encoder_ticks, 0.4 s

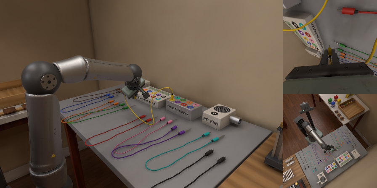R joints -12 1 -19 106 41 48 -110, 556 45 90, 54 42 -72, -84 27 -47, 12. Torso joints 267. Base. Camera -184 -533 469, 76 54 -37, 57 -82 -3
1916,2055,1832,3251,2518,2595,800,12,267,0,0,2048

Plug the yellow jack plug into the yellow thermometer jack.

1910,2111,1821,3171,2574,2551,1287,0,267,0,0,2048
